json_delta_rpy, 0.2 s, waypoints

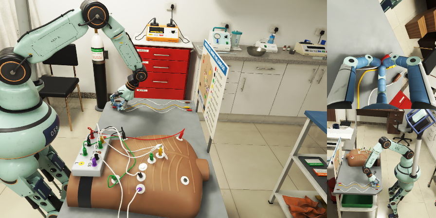R 331 238 6, -51 2 -86, -40 88 25, 5, tips 0 -10 132, 11 6 131, -8 6 133. Base. Camera 538 -828 631, 5 86 -50, 100 -2 6

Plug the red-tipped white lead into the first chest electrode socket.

{"arm": {"position": {"x": -0.2, "y": -0.3, "z": 9.8}, "grip": 0.00, "thumb": {"thumb_x": 0.0, "thumb_y": 2.8, "thumb_z": -1.8}, "index": {"index_x": -2.4, "index_y": -1.1, "index_z": -0.6}, "middle": {"middle_x": 3.7, "middle_y": -3.4, "middle_z": -2.7}}, "base": {"forward": 0.0, "left": 0.1, "turn_left": 0.0}}
